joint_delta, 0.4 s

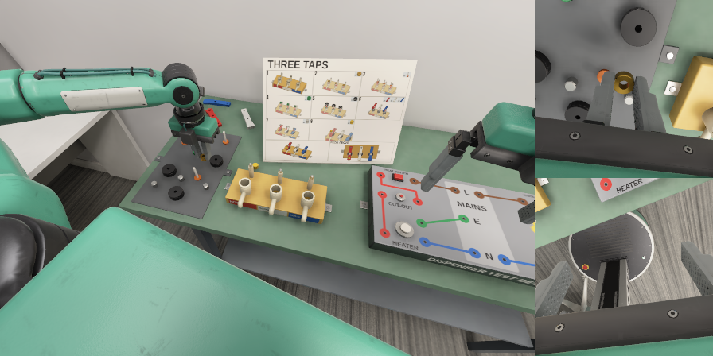R joints 114 45 -84 127 -63 97 -95, 395 -155 288, 0 0 -100, 0 -100 0, 110. L joints 101 78 -108 123 88 -83 56, 447 390 81, 0 0 -100, 18 -98 0, 19. Torso joints 615. Base. Head 25 52. Camera 122 33 545, 55 26 -79, 43 -90 0

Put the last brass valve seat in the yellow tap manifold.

R502500502498503502500500 L520398504568524502664497 T497 B500500500
